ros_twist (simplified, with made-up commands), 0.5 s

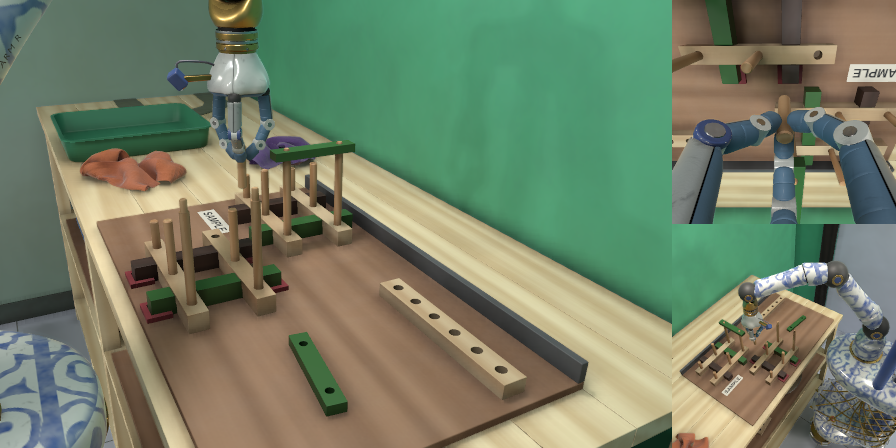R 494 314 198, 0 0 -100, 50 87 0, 6, tips 0 -11 145, 10 6 146, -9 5 146. Base. Camera 195 -541 472, 44 81 -40, 88 -47 2

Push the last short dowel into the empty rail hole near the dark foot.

twist: {linear: {x: -0.059, y: 0.097, z: -0.096}, angular: {x: 0.00, y: 0.00, z: 0.00}}
gripper: {position: 0.024}
thumb: {thumb_x: 0.000, thumb_y: 0.000, thumb_z: 0.000}
index: {index_x: 0.000, index_y: 0.000, index_z: 0.000}
middle: {middle_x: 0.000, middle_y: 0.000, middle_z: 0.000}
cmd_vel: {linear: {x: 0.000, y: 0.000}, angular: {z: 0.000}}
